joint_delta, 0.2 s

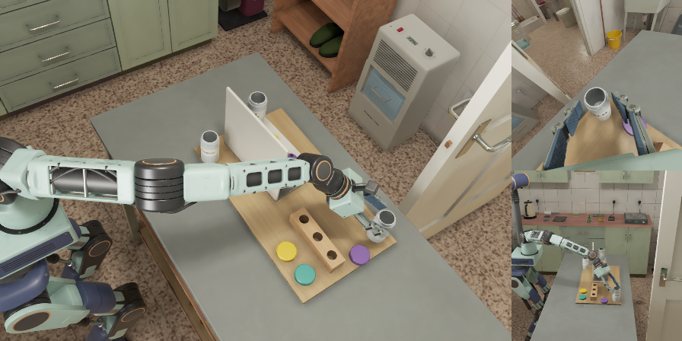R joints 51 71 48 58 89 -33 59, 762 -454 101, 59 -46 -67, -62 -79 0, 68. Torso joints 339. Base. Camera 110 -702 1142, 36 42 -83, 83 -55 8

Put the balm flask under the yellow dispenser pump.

R485528492464495507495500
